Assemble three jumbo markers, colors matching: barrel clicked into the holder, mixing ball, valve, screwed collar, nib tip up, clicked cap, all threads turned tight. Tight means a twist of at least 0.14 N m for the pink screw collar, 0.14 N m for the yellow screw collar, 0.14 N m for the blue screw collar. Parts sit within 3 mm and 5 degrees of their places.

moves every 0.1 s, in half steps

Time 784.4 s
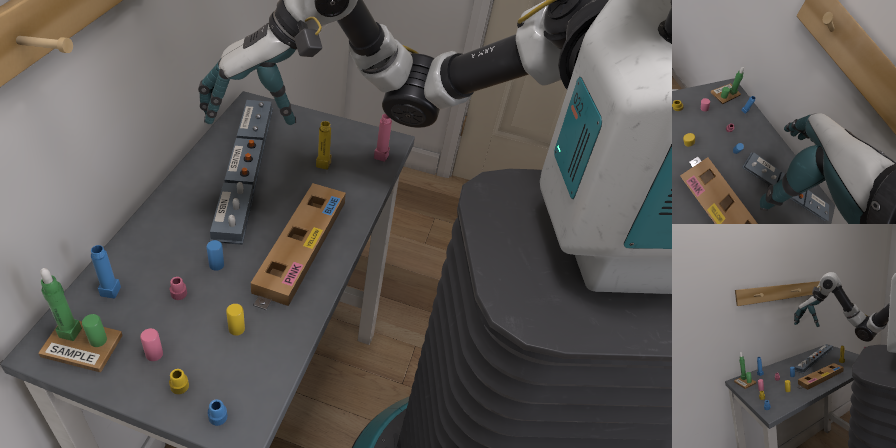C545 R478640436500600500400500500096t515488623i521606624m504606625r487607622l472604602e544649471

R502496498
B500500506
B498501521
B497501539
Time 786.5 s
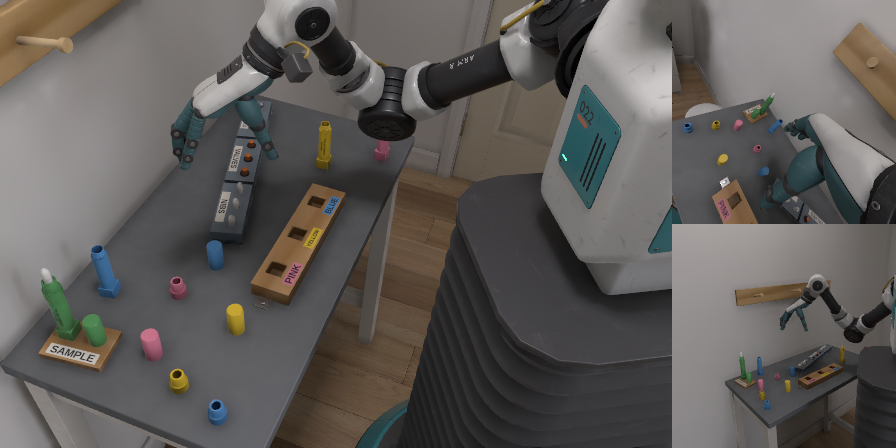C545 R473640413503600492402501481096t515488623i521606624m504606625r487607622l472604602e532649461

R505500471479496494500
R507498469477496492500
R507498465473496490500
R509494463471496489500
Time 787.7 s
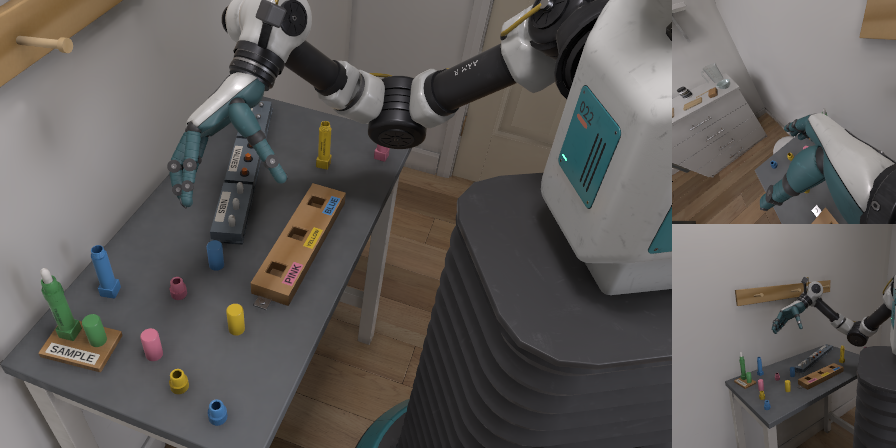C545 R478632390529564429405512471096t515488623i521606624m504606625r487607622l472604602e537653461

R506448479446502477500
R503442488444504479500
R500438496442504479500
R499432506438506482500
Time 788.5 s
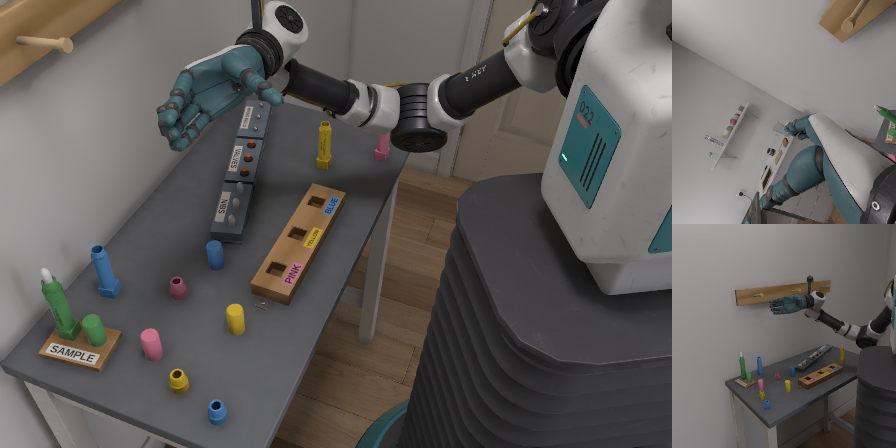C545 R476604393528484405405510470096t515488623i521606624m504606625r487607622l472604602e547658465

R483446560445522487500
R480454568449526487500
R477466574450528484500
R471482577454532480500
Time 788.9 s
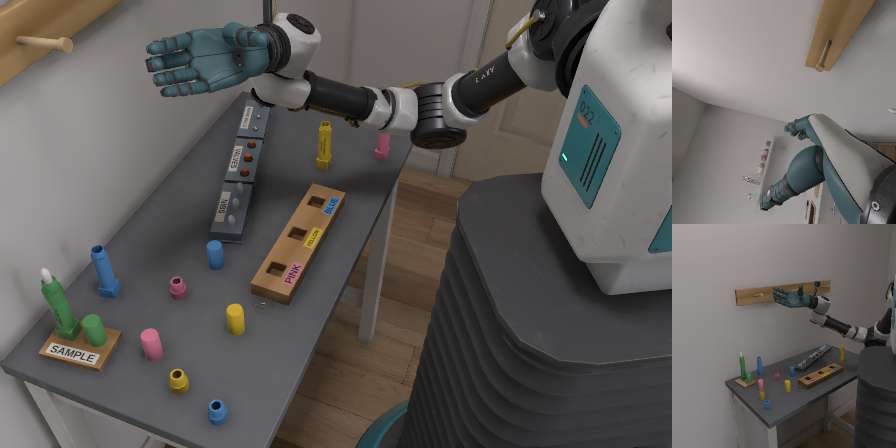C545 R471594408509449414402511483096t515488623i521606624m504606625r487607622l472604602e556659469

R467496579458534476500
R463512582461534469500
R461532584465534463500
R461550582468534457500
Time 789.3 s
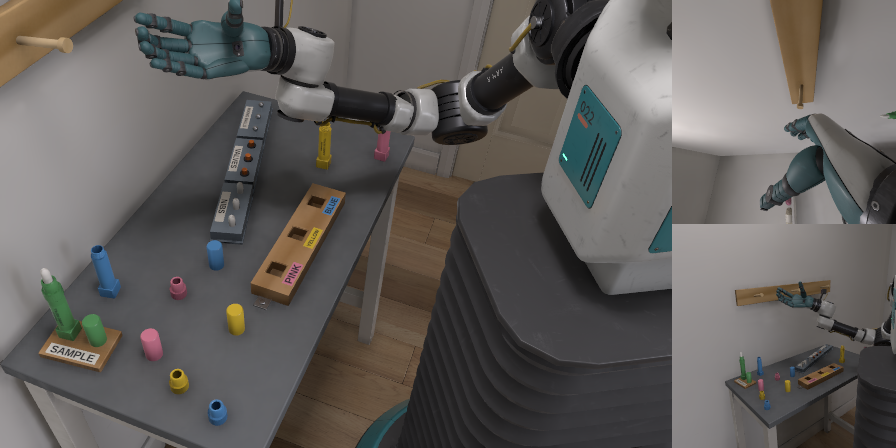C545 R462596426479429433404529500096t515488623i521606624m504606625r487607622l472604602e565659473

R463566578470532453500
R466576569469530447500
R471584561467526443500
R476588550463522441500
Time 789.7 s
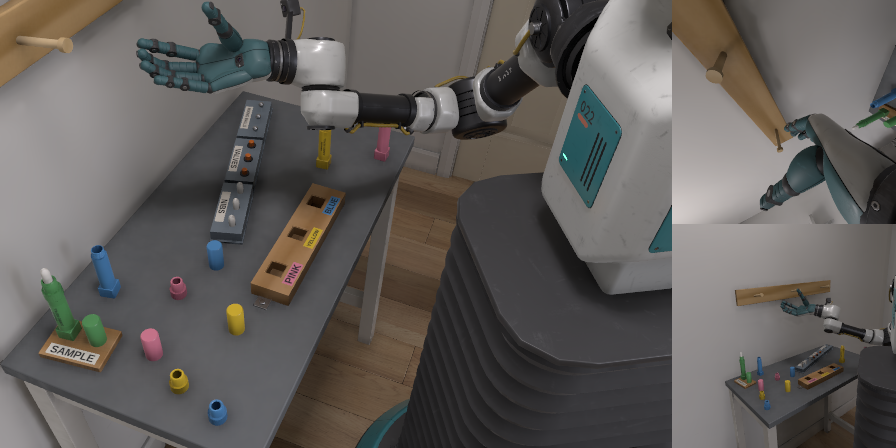C545 R455609440446430454419558509096t515488623i521606624m504606625r487607622l472604602e573659477

R480582542453518442500
R482572528438516441500
R481550512422514443500
R481524494411514450500
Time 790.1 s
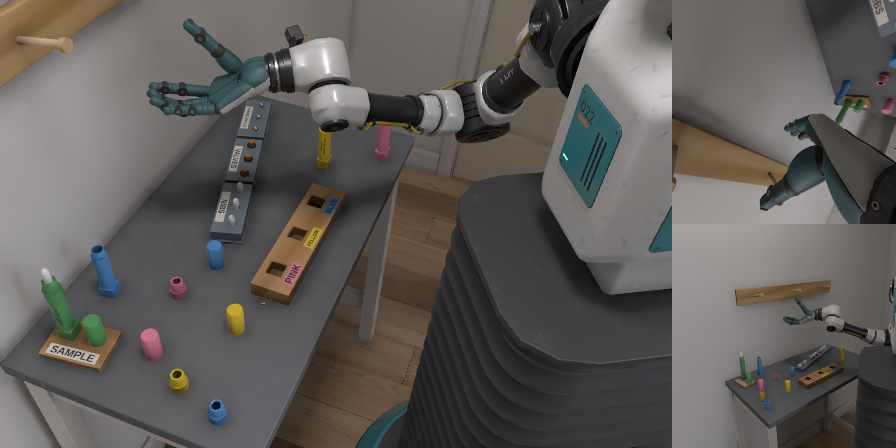C545 R449627450414450490452586484096t515488623i521606624m504606625r487607622l472604602e572660474

R480500480406514458500
R479486470407512466500
R478478462409512470500
R482474451413512470500
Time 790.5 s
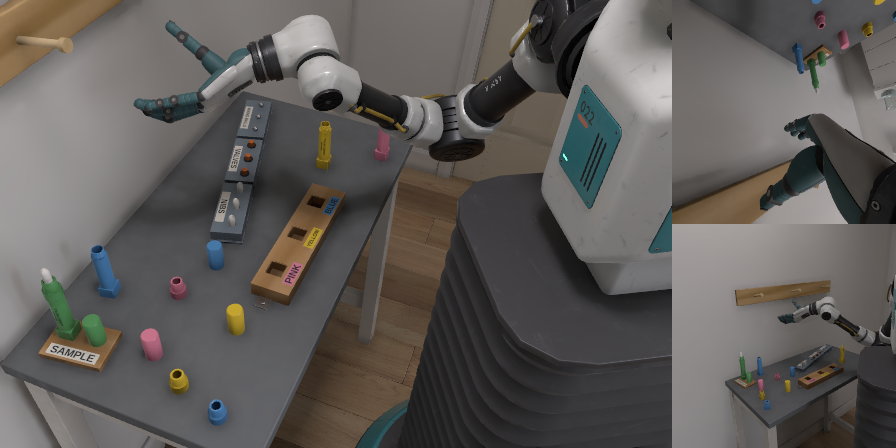C545 R444628447405478522469569434096t515488623i521606624m504606625r487607622l472604602e560664464

R482476439415510468500
R482484429421510465500
R483496425430510460500
R487506421440510457500
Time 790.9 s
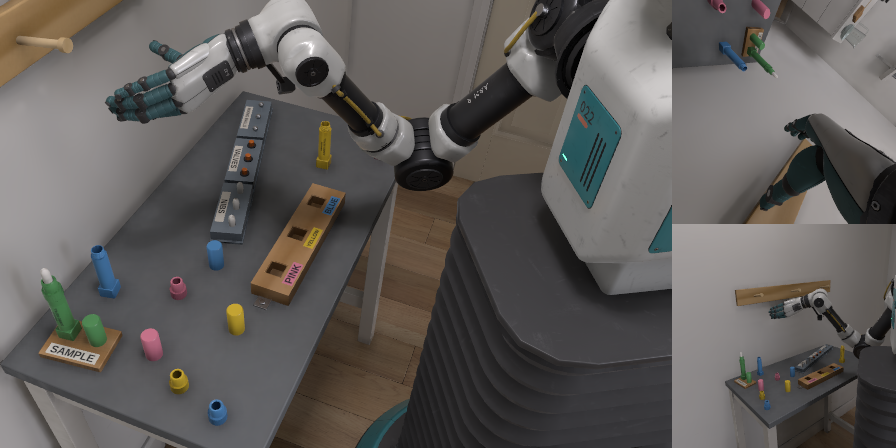C545 R440627434406516531475530408096t515488623i521606624m504606625r487607622l472604602e545664446

R493516420448510457500
R497524422450514454500
R503530425451518450500
R508532435455524452500
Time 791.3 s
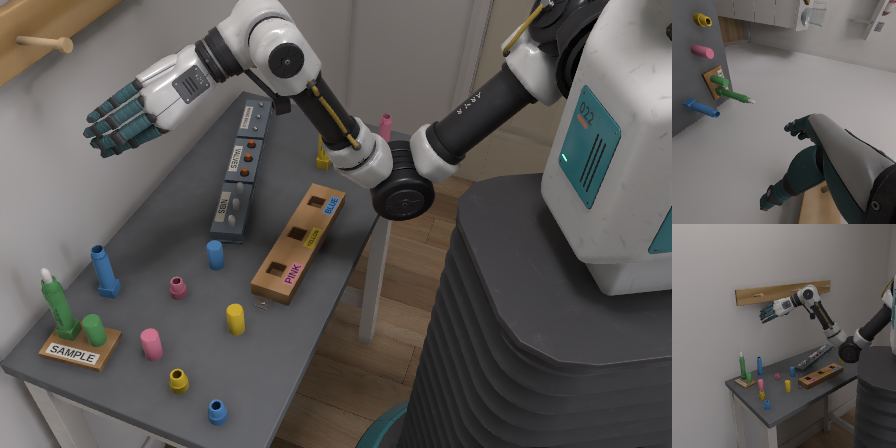C545 R440633418421555526471504404096t515488623i521606624m504606625r487607622l472604602e535661427

R509530449462526455500
R510528459464528459500
R511524467468528463500
R513522471471530467500
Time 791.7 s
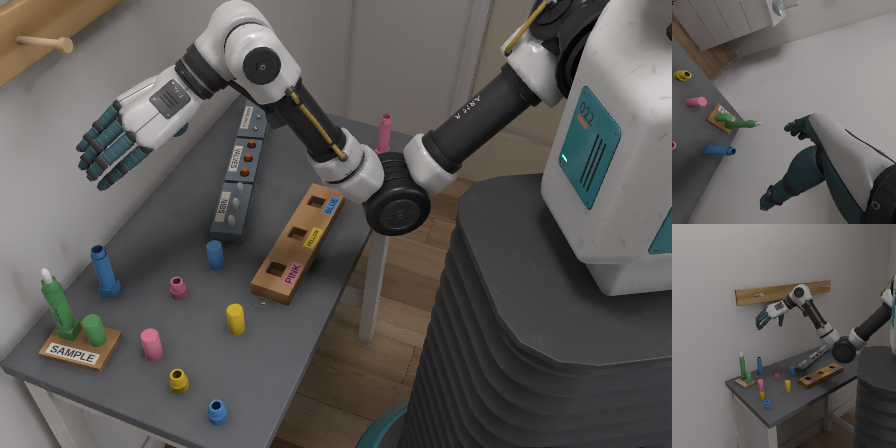C545 R442641409446581521453491412096t515488623i521606624m504606625r487607622l472604602e532657416

R512520475475530468500
R512518477477530470500
R510514481480528474500
R510514483482528478500
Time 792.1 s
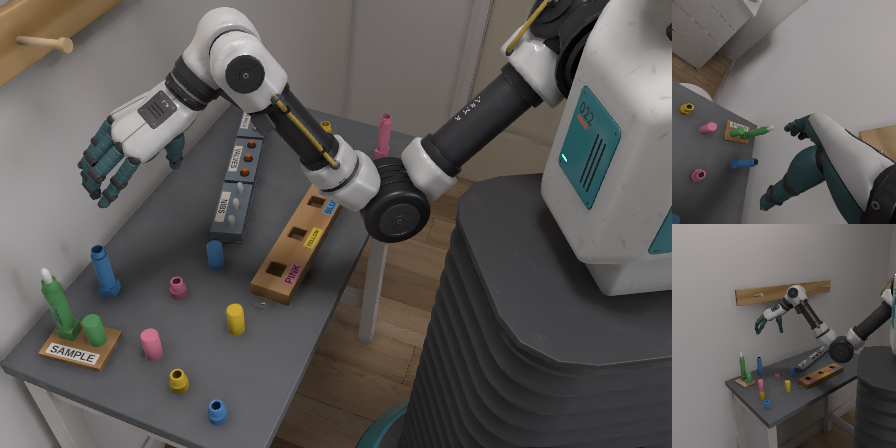C545 R445646405468594515434490426096t515488623i521606624m504606625r487607622l472604602e531656411

R509514485484526477500
R509512485484524479500
R509508485486522483500
R509508487489522485500
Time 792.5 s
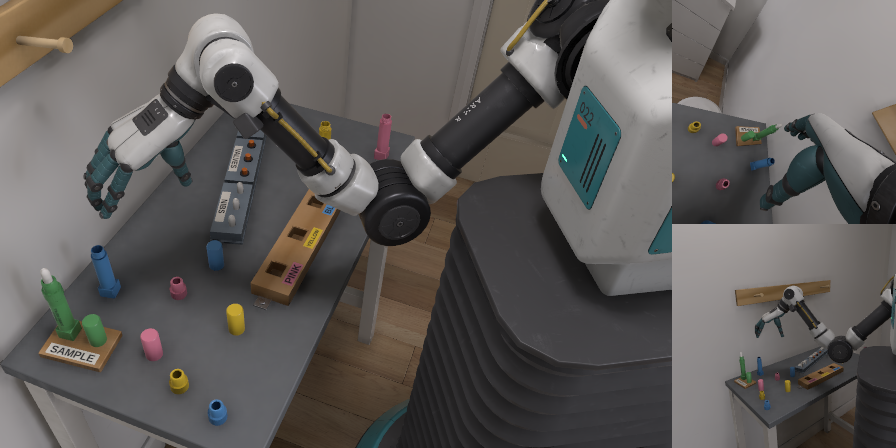C545 R447649402484598509421492440096t515488623i521606624m504606625r487607622l472604602e530655409

R507506489491520485500
R505504489491518487500
R505504491493516489500
R505504491493514491500
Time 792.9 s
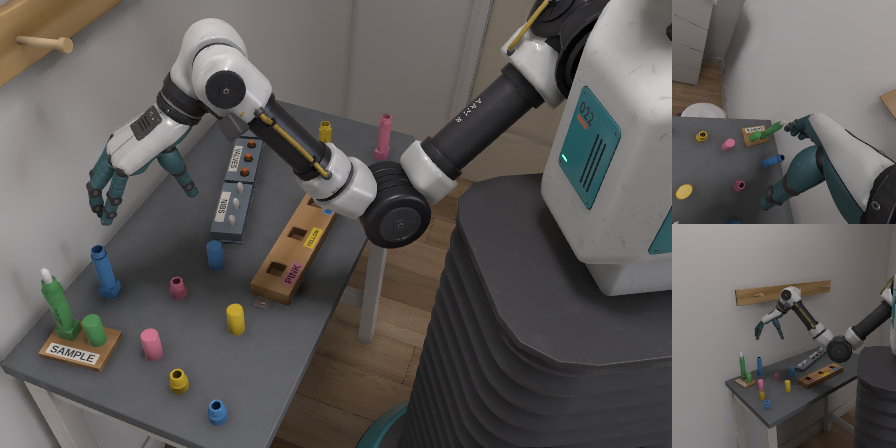C545 R448651400495600503413497451096t515488623i521606624m504606625r487607622l472604602e530654407

R505502493495512492500
R505500493495510494500
R504500496498506496500
R504498498498504496500
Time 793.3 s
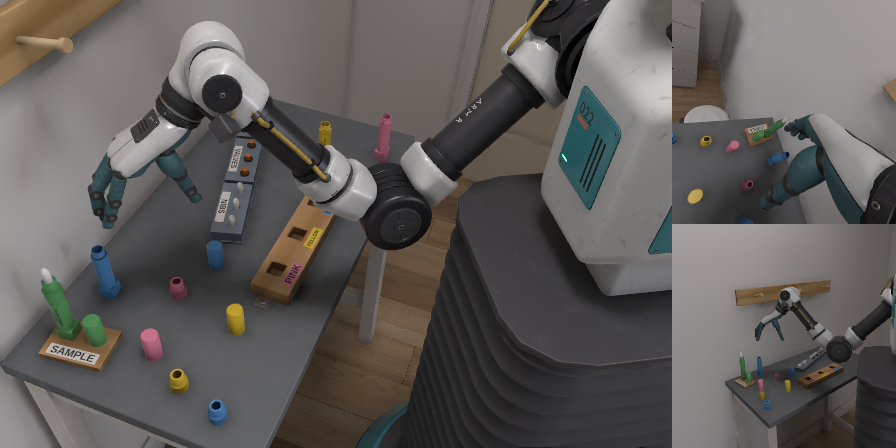C545 R449652399499600500410499457096t515488623i521606624m504606625r487607622l472604602e530653406

R504498498
hold
hold
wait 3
R504494498
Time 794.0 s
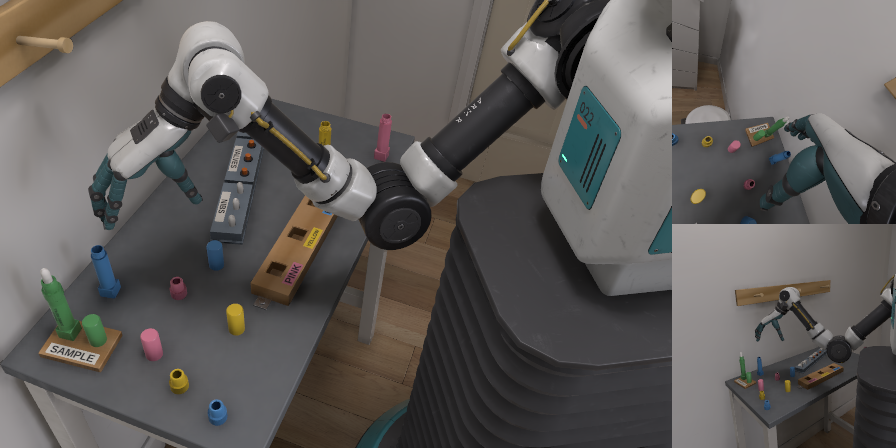C545 R449652399500600500409500458096t515488623i521606624m504606625r487607622l472604602e530653406

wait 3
R502496498
Rr500497501
Ri501500500m501500500r500476499l501488505
Ri502500500m502500500r501442481l504457504
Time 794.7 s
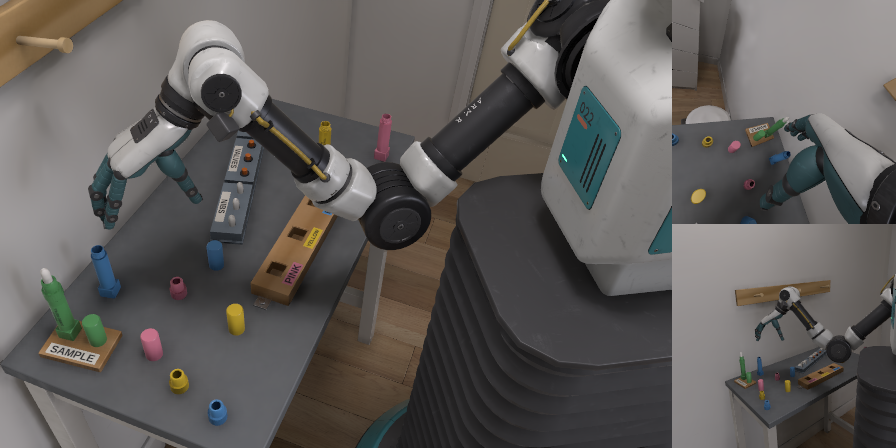C545 R449651398500600500409500458096t515488623i521606624m504606625r488600623l472602604e530653406

Rr502440455l507437481
Ri502500500r503461449l506450456
Rl503477457
Rr501499488l500498475
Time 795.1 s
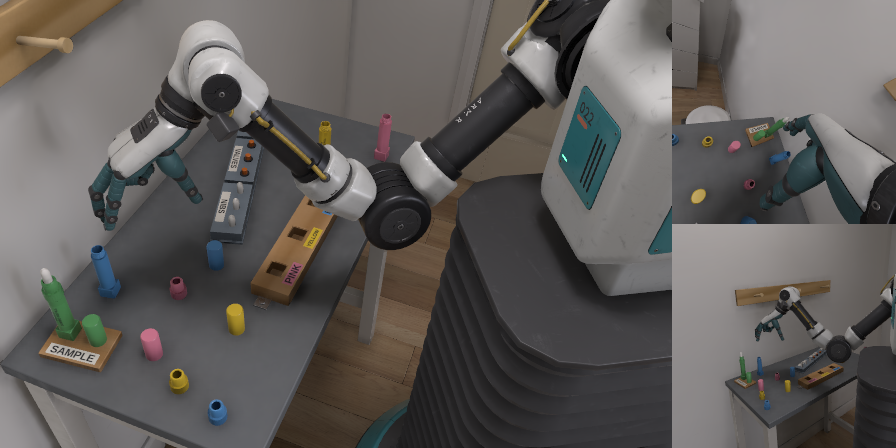C545 R449651398500600500409500458096t515488623i524605624m506606625r490539572l479538569e530653406

Rr500500497l500500494
R500498500t500508501i500489501m500492500r500501496l500501496
R488506503t500512501i500485501m500488500
R475516508t500513501i500487500m500488500
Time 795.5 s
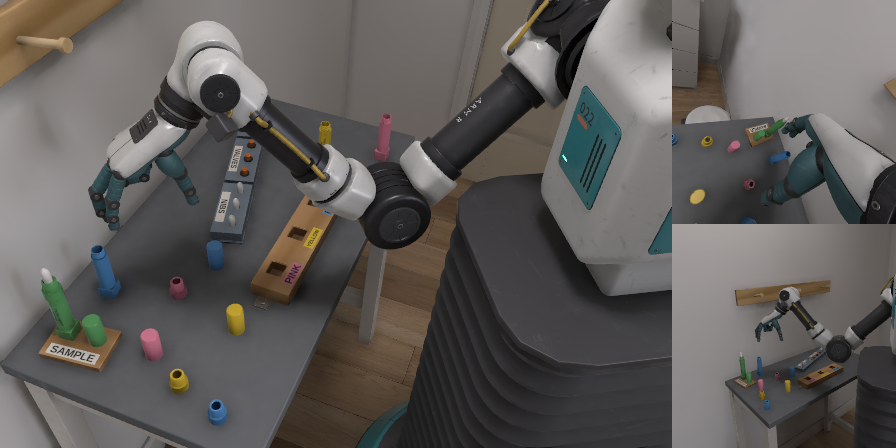C545 R448652399500600500409500458087t515495624i524595626m506599625r490540567l478539560e529653406

R455530516t500512500i500489500m500488500
R442544521t500513500i500488500m500488500
R428554527t500513500i500487500m500488500
R426558527t500512500i500489500m500488500
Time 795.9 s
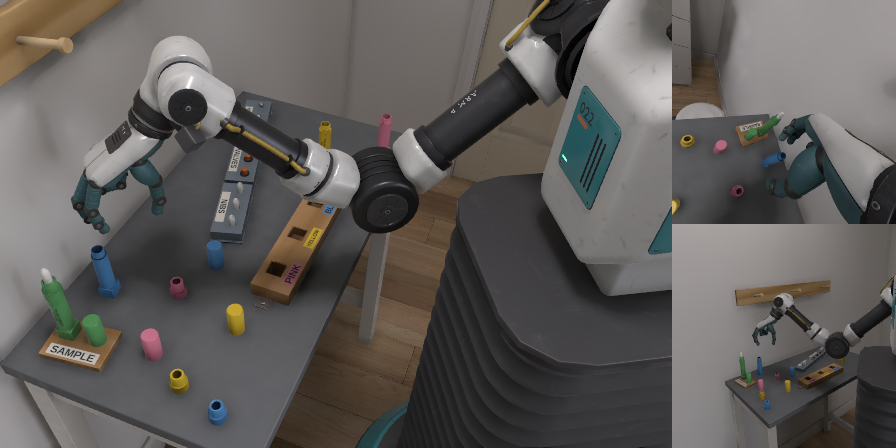C545 R437661403501600500409501458057t515510624i524580625m506584625r490540566l478539559e526651413

R430556524t500509500i500495500m500489500
R440552522t500503500i500497500m500495500
R453544516t500502500m500497500
R465536511t500505499i500496499m500497499
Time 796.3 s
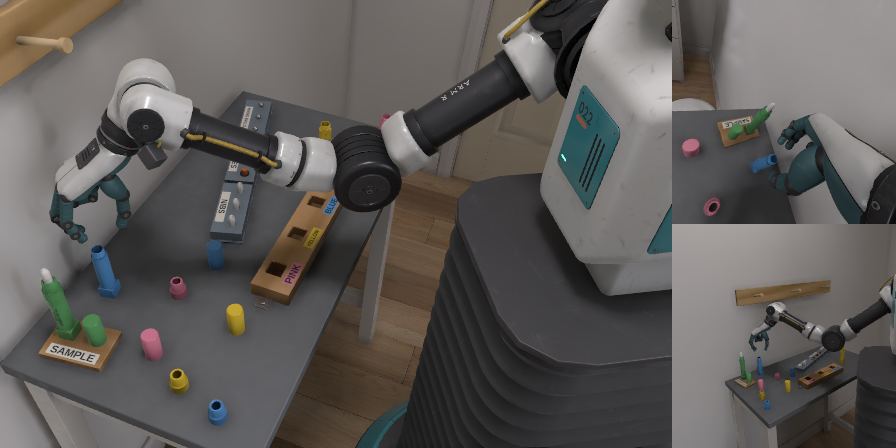C545 R424672408501600500409501458042t515518624i524574625m506575625r490540566l478539559e520647418

R478524506500500504500t499500500i500499500m501499500
R492514503t500509499i499495500m500495499
R500506500t500499500i500502500m500501500
hold
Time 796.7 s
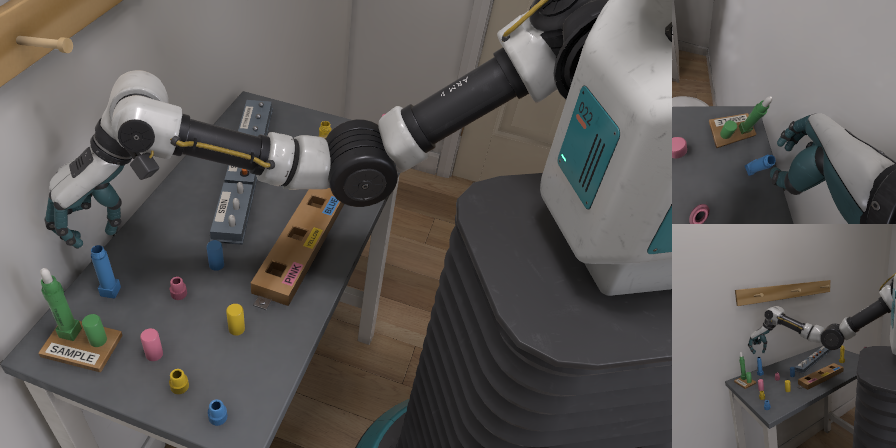C545 R421676409500600500409500458033t515523624i523571625m506571625r490540566l478539559e519646419

hold
R502496498
hold
R502496498
R502498496502500500500
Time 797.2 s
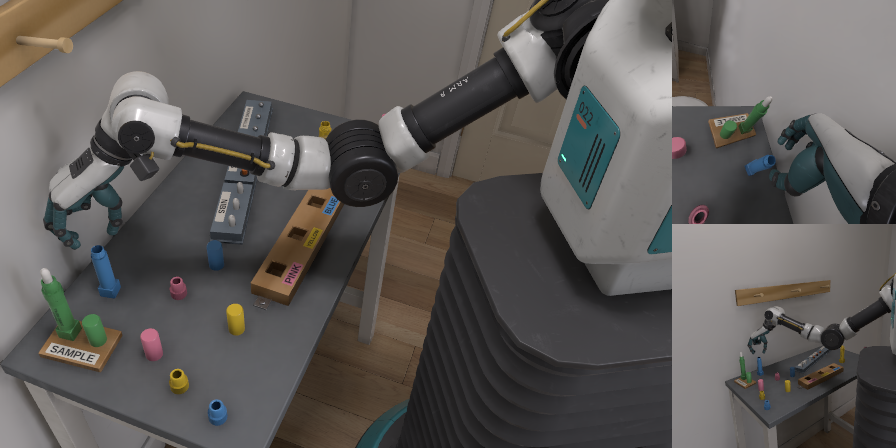C545 R421677409500600500409500458039t515520624i524574625m506574625r490540566l478539559e519646419

R502506496
R502514496
R504522498
R504528500
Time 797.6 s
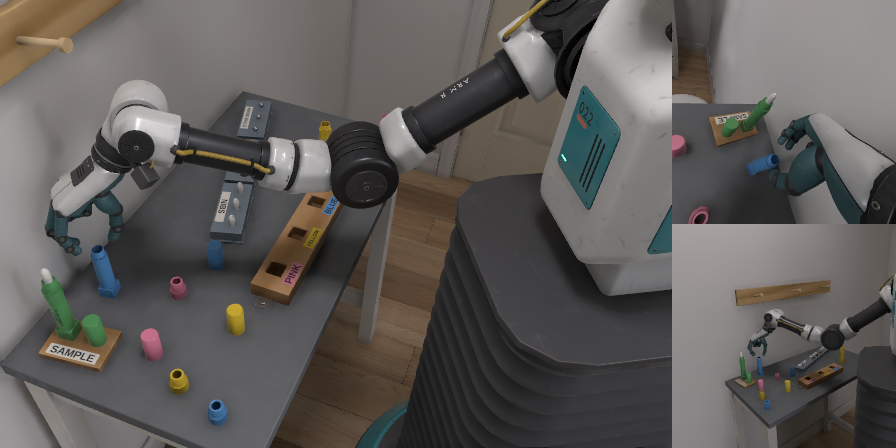C545 R421680409500600501409500458039t515520624i524574625m506574625r490540566l478539559e520646419

R504526500
R502520500
R502510498
hold
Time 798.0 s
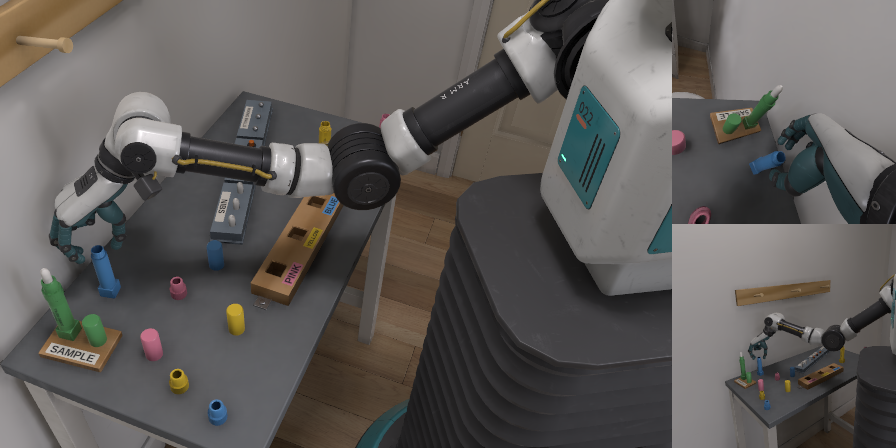C545 R421684409500600501409500458039t515520624i524574625m506574625r490540566l478539559e520647419

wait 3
Rt500502500i500499500m500498500
Rt500504500i500496500m500496500
hold
Rt500503500i500496500m500496500
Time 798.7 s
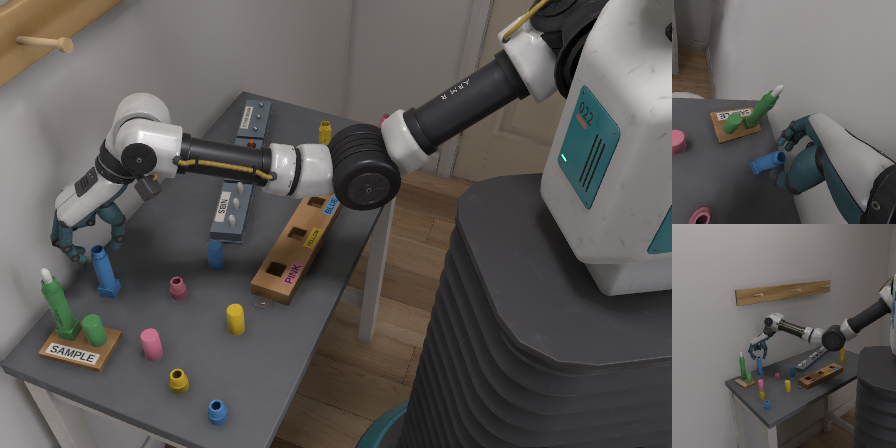C545 R421685409500600501409500458033t515523624i524571625m506571625r490540566l478539559e520647419

Rt500503500i500496500m500496500
Rm500496500
Rt500503500i500496500m500496500
Rt500503500i500497500m500496500
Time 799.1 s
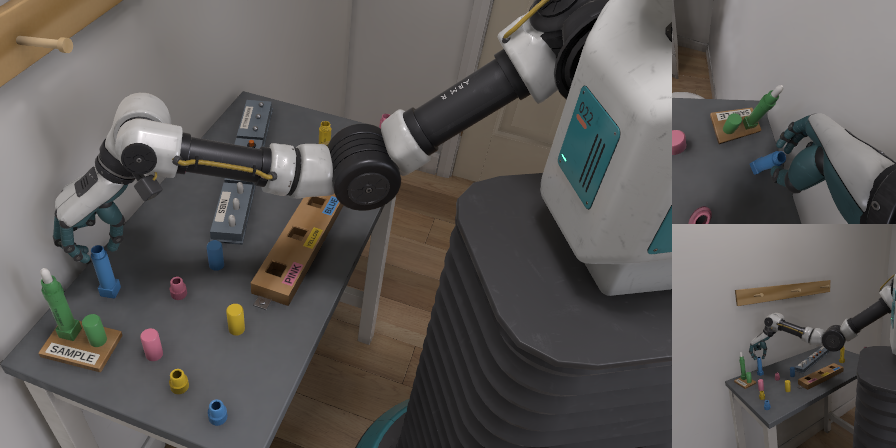C545 R421685409500600501409500458026t515526624i524567625m506566625r490540566l478539559e520647419

Rt500503500i500496500m500496500
Rt500503500i500496500m500496500
Rt500503500m500496500
Rt500503500i500496500m500496500
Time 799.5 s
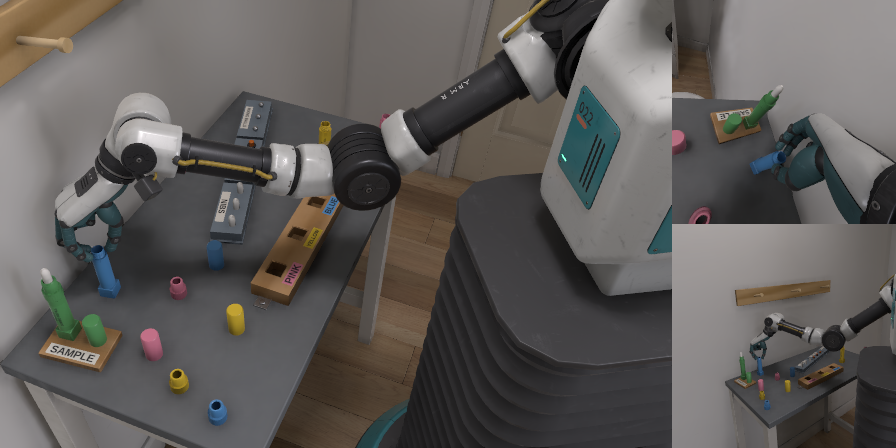C545 R421685409500600501409500458018t515529624i524562625m506561625r490540566l478539559e520647419

Rt500501500i500496500m500496500
Rt500498500m500496500
Ri500496500m500501500
Ri500496500
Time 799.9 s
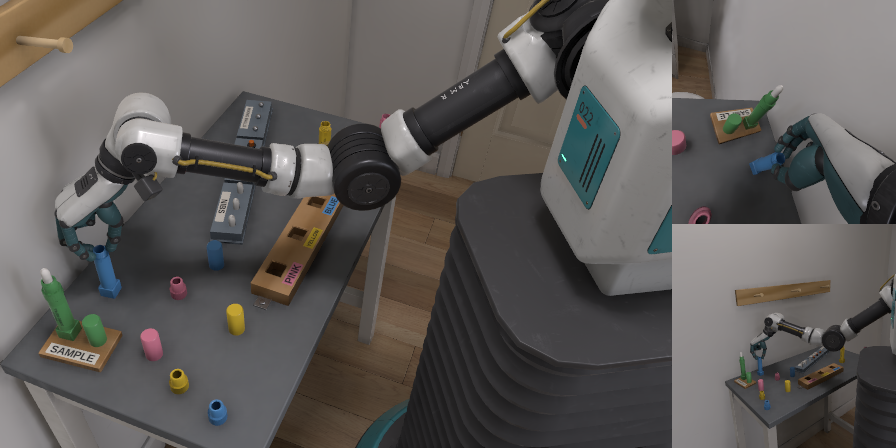C545 R421685409500600501409500458015t515528624i524558625m506558625r490540566l478539559e520647419

Ri500496500
hold
Rt500505499i499499499m500498499
Rt500506499r500500497l501500498
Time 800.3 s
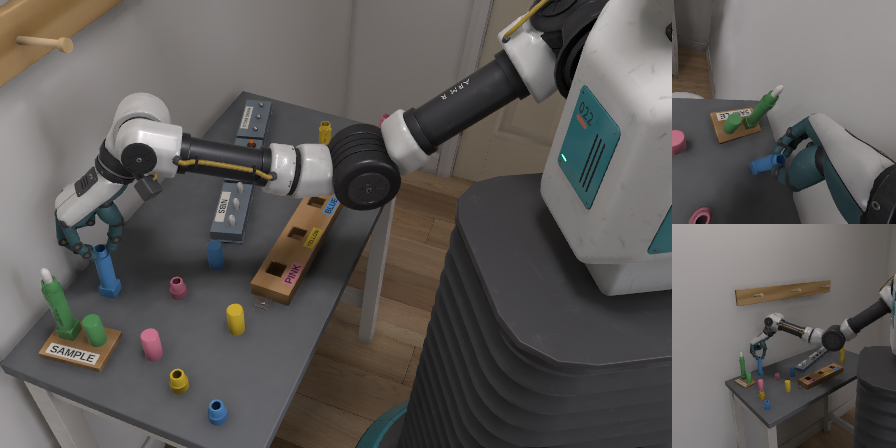C545 R421685409500600501409500458014t515528624i524556625m506559625r490540566l478539559e520647419

hold
R502484500500502500500r500500497l501500497
R504470502t501503500i500497499m500498500r500501498
R511448507500504500500r500501498l500501498
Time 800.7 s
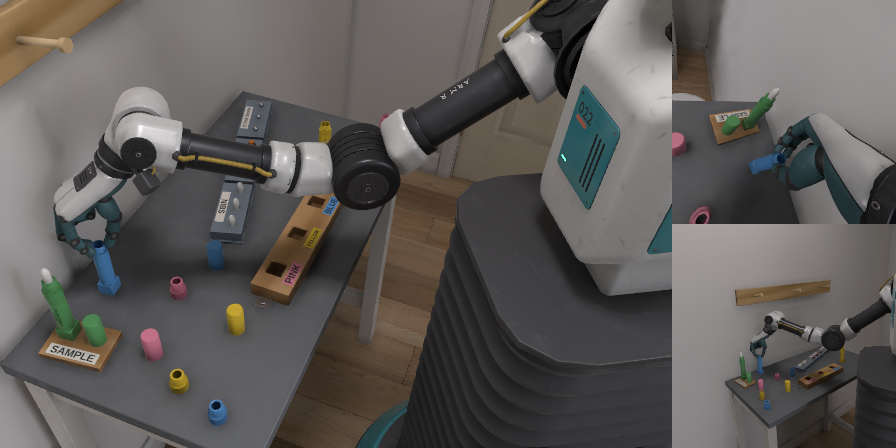C545 R421681409500600500409500459013t515530624i524557625m506559625r490541562l479539556e520647419

R524432516500508500500t501504499r500501498
R535424527500510500500t500505499i499497499m500498499r500501498l500501498
R541426534500510500500r499501498
R541436536500508498500t500506499i499496499r499501498l500500498
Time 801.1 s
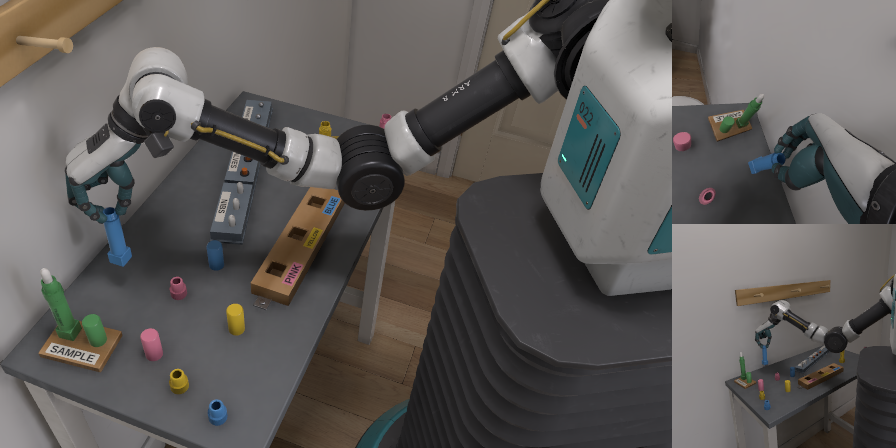C545 R427667415499600500406500465013t515530624i524557625m506558625r490542560l479541554e522649421

R537450531500506498500t501507498m500498499r500501498l500500498
R528470522500506498500m500497499r500501497l500501498
R519488512t501506498
R511496505t500504499m500498499
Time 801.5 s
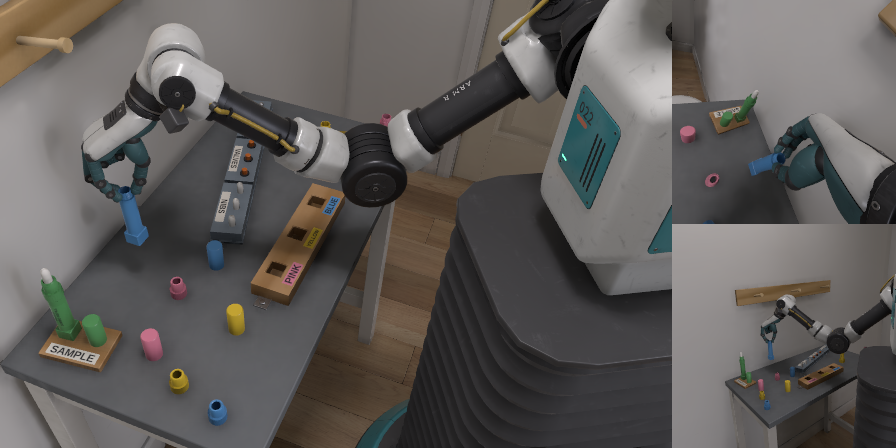C545 R432663419500600500405500468012t515530624i524557625m506558625r490543557l478541552e524651425

Rr500499500
Ri499497499r500499501l500499501
hold
hold
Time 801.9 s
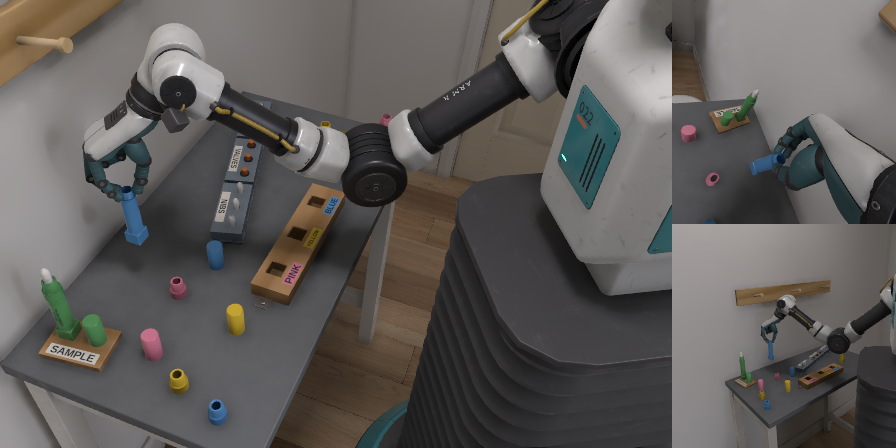C545 R432663419501600500405501468012t515530624i523557625m506558624r490542558l478541553e524652425

B499500500
B493497500
B482494500
B470490501
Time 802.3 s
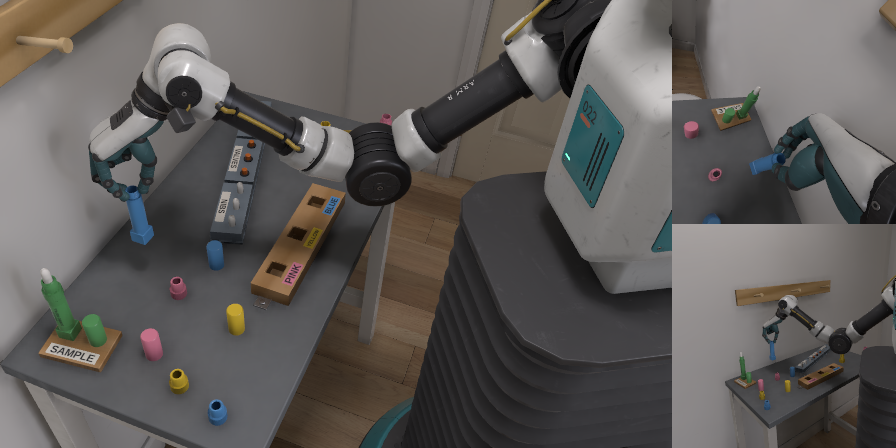C545 R436663421501600500405501468012t515530624i523557625m506558624r490542558l478541553e527652427

R512492505 B460487501
B452484501
B446482500
B442481501
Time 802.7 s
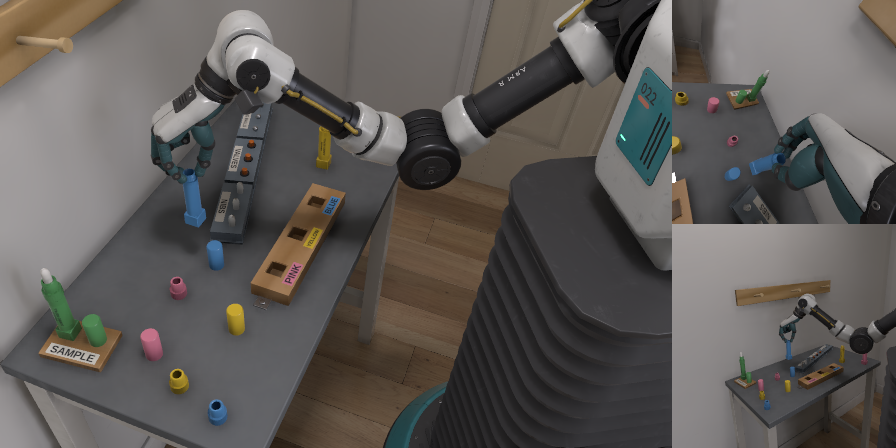C545 R456663432501600500405500468012t515530624i523557625m506558624r490542558l478541553e545652437

B439480501
B441480501
B445481501
B449483501
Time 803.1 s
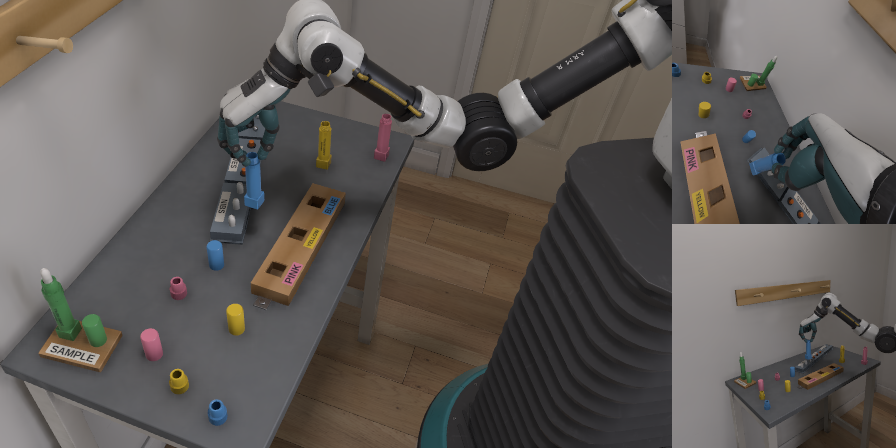C545 R479663444501600500405501467012t515530624i523557625m506558624r490542558l478541553e568652449

B456486500
B466489500
B476492500
B488496501
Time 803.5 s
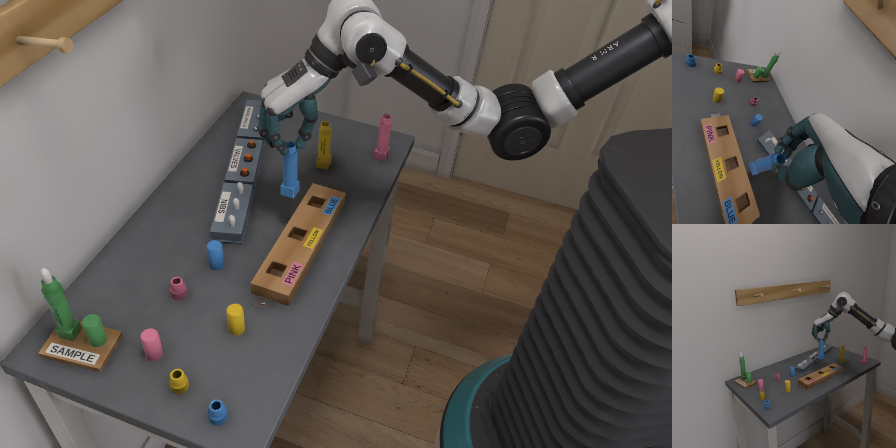C545 R492662450500600500405500467012t515530624i523557625m506558624r490542558l478541553e582652456

hold
hold
hold
hold
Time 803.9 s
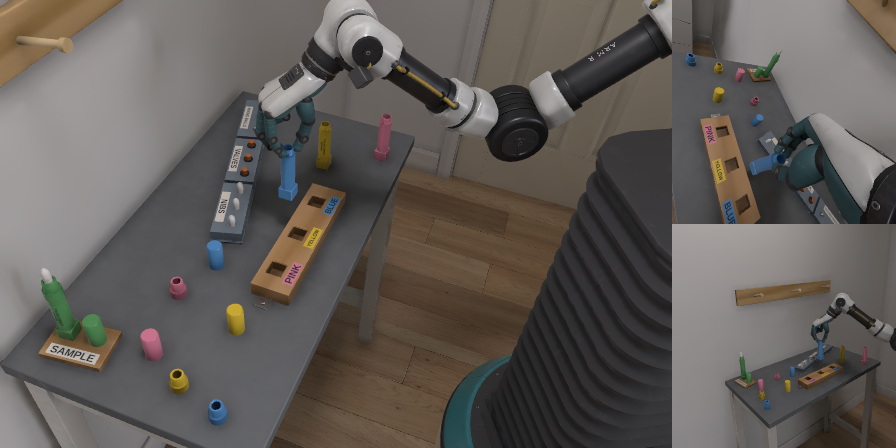C545 R491663449501600500406501467012t515530624i523557625m506558624r490542558l478541553e583652456

hold
hold
hold
hold
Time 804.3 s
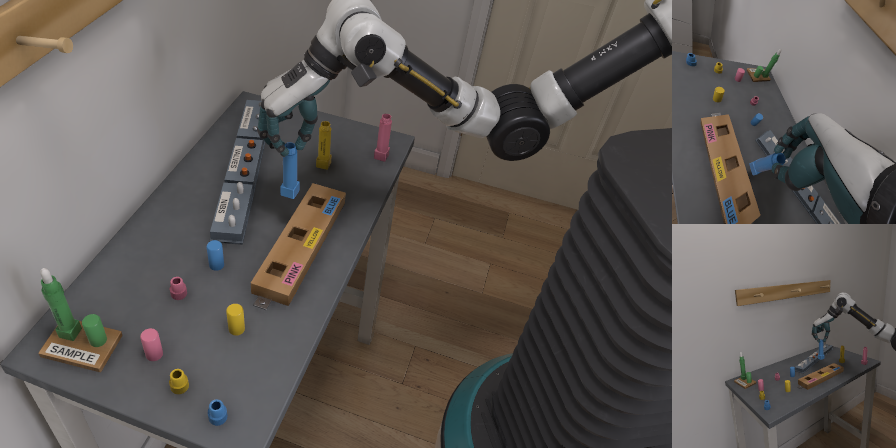C545 R491663450501600500405501467012t515530624i523557625m506558624r490542558l478541553e583652456

hold
hold
R504496500
R515502509500502500500
R526510522500506500500
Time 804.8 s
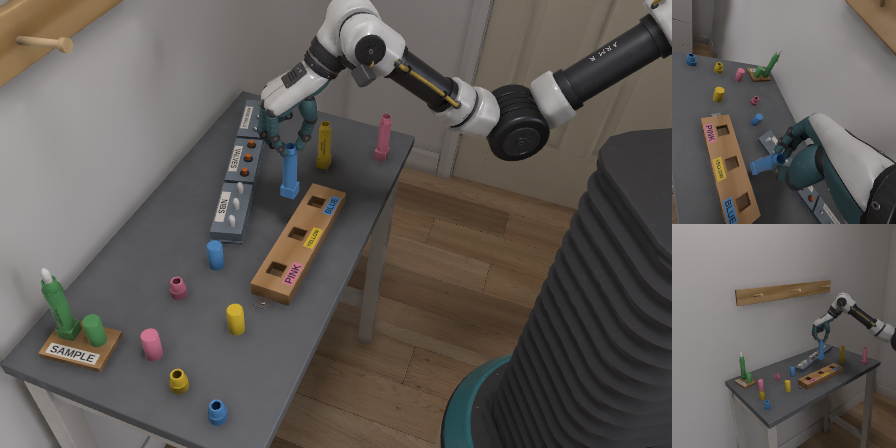C545 R492663450501600500405501468012t515530624i523557625m506558624r490542558l478541553e584652457

R539520535500510500500
R548528544500512502500
R548532542500512502500
R541532534500510500500
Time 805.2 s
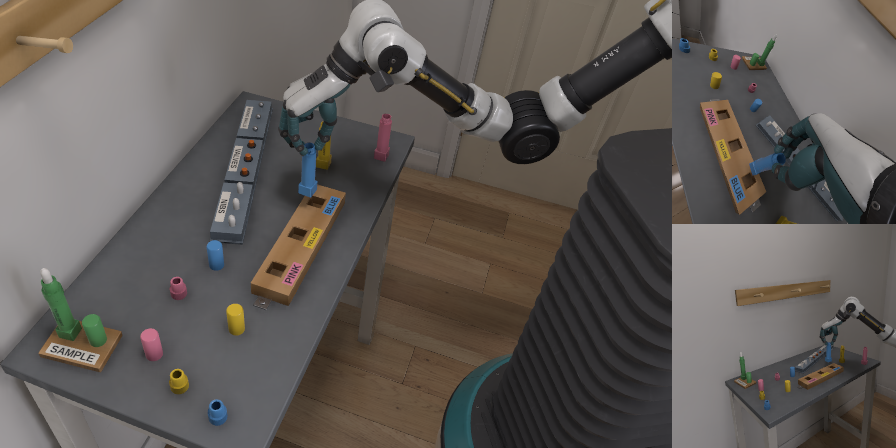C545 R500669458500600500403500475012t515530624i523557625m506558624r490542558l478541553e592660464

R526526520500506500500
R513520509500504500500
R504508502
hold
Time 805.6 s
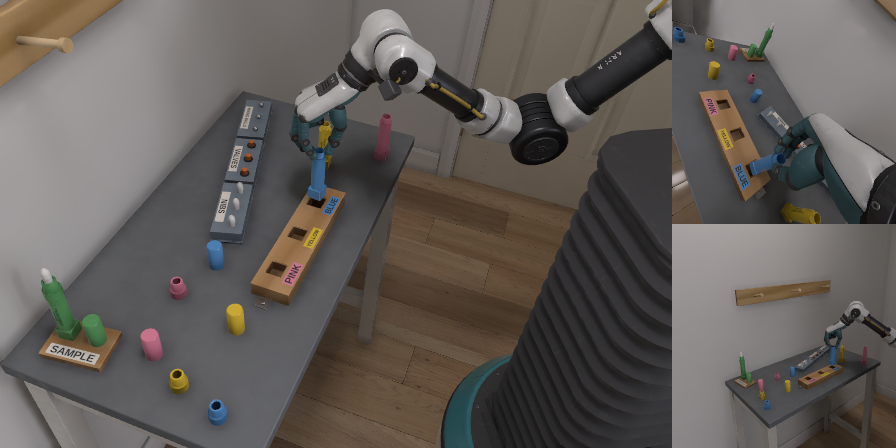C545 R504674461500600500402500478012t515530624i523557625m506558624r490542558l478541553e597662467

hold
hold
R502496498502494500500
R502498498504488500500
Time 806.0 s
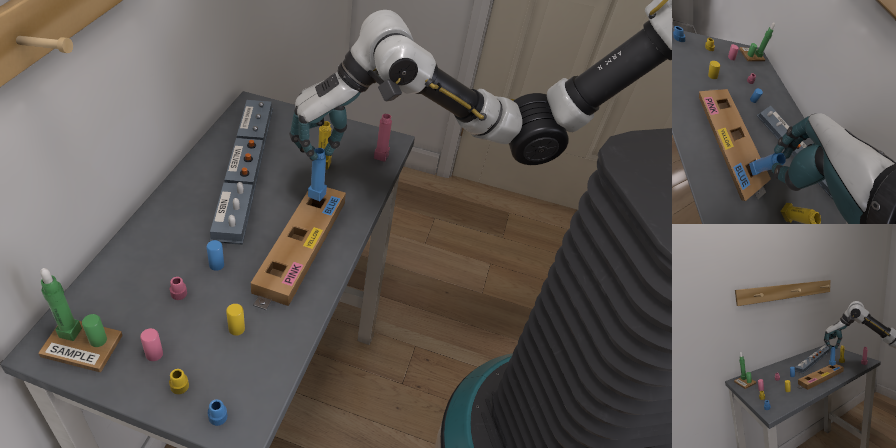C545 R504674461500600500403500477012t515530624i523557625m506558624r490542558l478541553e597662468

R502498496504484500500
R502500496502486500500
R502504496502490500500
R502510498
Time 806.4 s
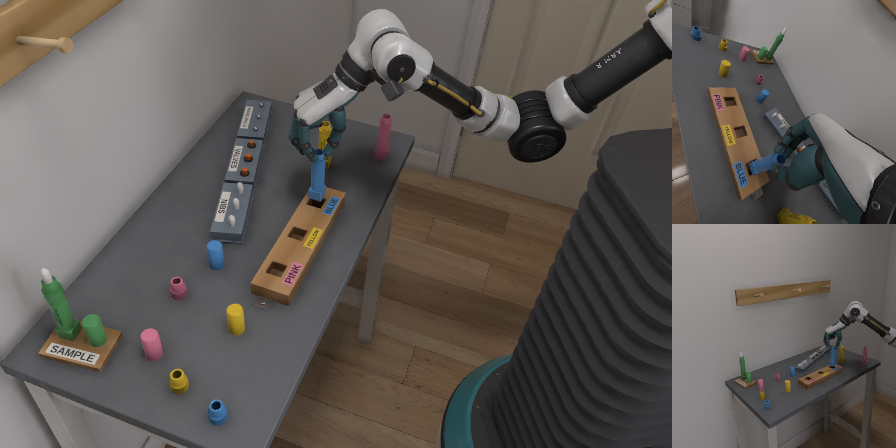C545 R503675461500600502405501468012t515530624i523557625m506558624r490542558l478541553e596662468

R502514498
R502516498
R502512498
R502508498
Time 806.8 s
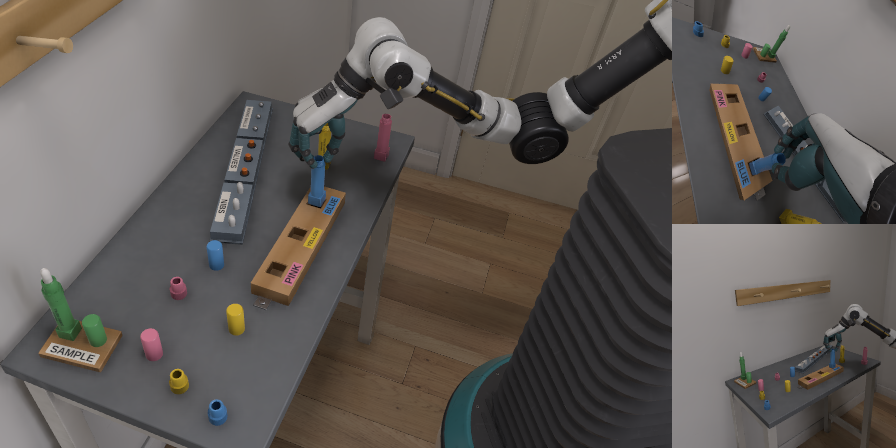C545 R503678461500600502405501468012t515530624i523557625m506558624r490542558l478541553e598663468

hold
hold
hold
R504500498t500506498i500497499m500498499
R504506498502500500500t500510497i500495498m500496498
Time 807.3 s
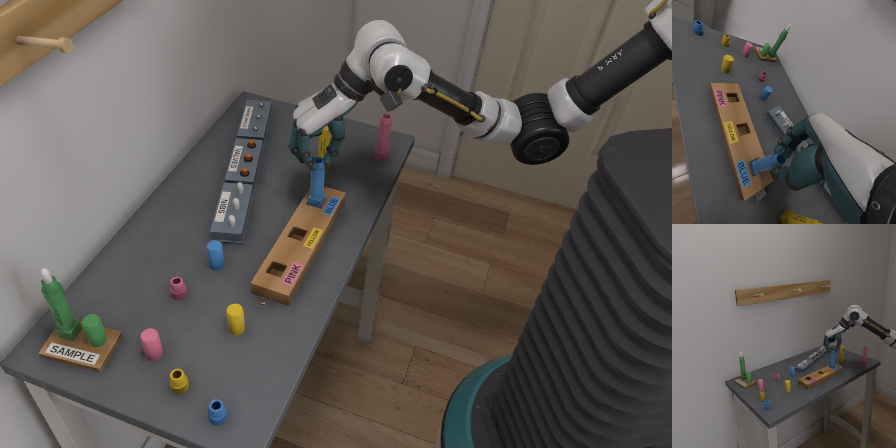C545 R503679461500600502405501468012t515530624i523557625m506558624r490542558l478541553e598663468

R504512498t500511497r500501499l501501499
R502518498m500495498r500501498
R502524498502500498500t501512497i498495498
R504530500t501514496i498494498m499494498l500501499
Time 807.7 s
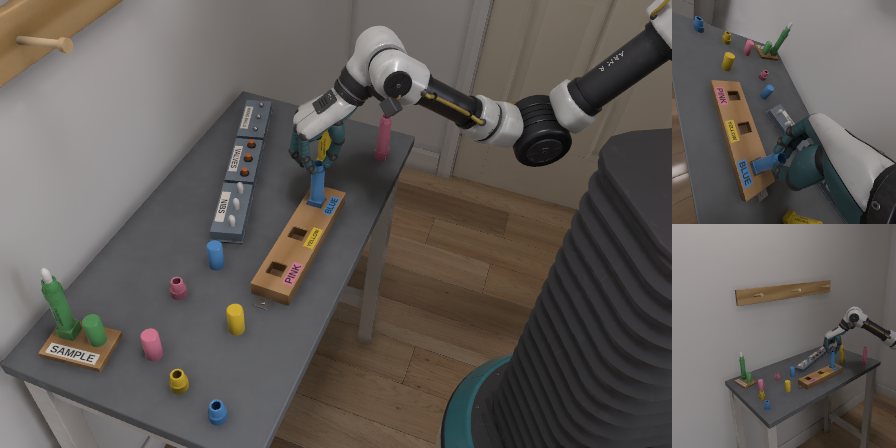C545 R503682460500600503405501468011t514530624i524556625m506557624r490543557l479541552e599663467

R504526500t502516496i498493498
R506528499
R508530499i499494498
R508532501i499494498
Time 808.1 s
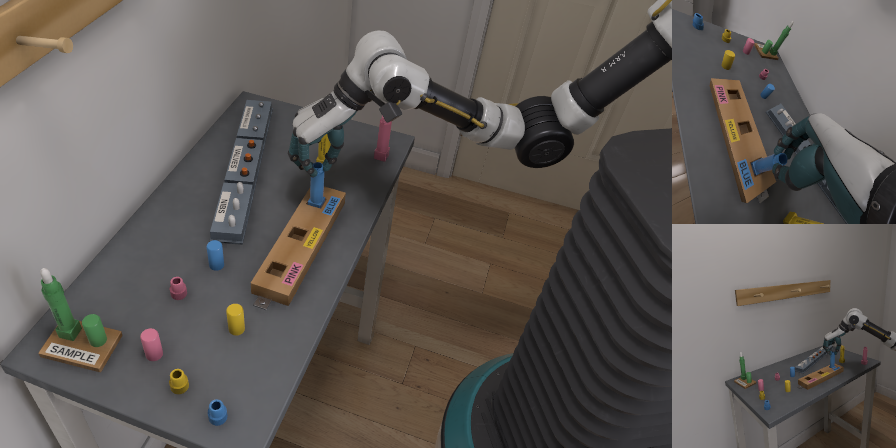C545 R503683460499600504405500467010t514530624i523554625m505556622r490543556l478542551e599664467

hold
hold
R506516499
R506510499
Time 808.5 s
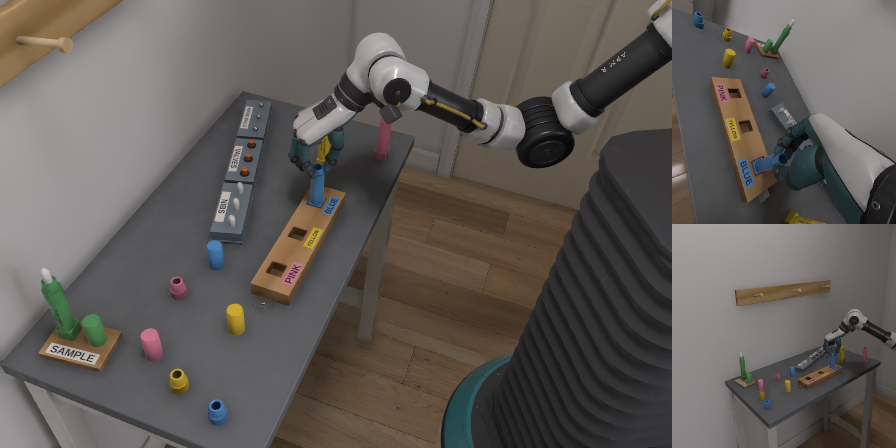C545 R503684461499600504405500467010t514530624i524554625m505556622r490543556l478542551e599664467

R504502498
R504496498
R504496498
R504496498
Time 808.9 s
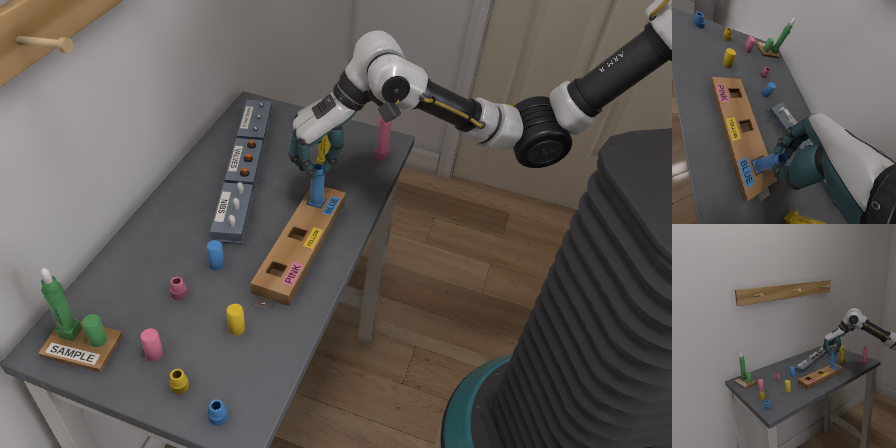C545 R503683461501600504405502467010t514530624i524555625m505556623r490543556l478542551e599664467

Rt502513496
Rt502511497i499495498m501496499
hold
Rt501506498i499497499m500498499
Rt499500500i499500500m499500500
Rt500498500i500502500m499502500
Rt500496500i500504500m499504500
